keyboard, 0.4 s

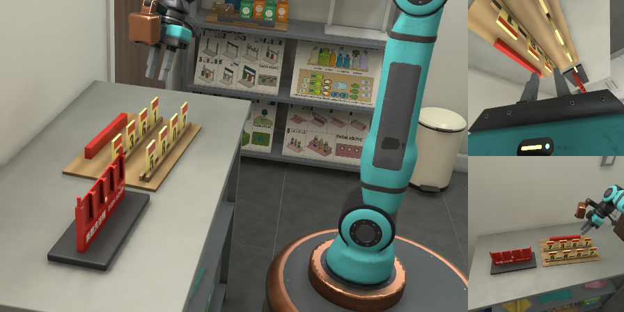R -145 494 1347, -18 90 -40, 83 -8 -55, 30. Camera 673, 4 46 89, 100 -8 0

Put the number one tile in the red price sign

> a5 f16 w34 k3 q14 j5
